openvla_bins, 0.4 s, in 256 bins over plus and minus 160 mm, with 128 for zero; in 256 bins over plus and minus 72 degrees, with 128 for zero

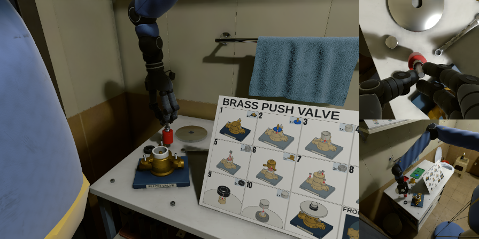R -55 -2 848, 14 92 37, 71 17 -69, 0, tips 0 -11 176, 15 14 179, -15 6 176. Camera 1276, -4 -91 -42

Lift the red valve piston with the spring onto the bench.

128 146 138 128 128 128 1 128 127 129 128 129 128 128 128 128
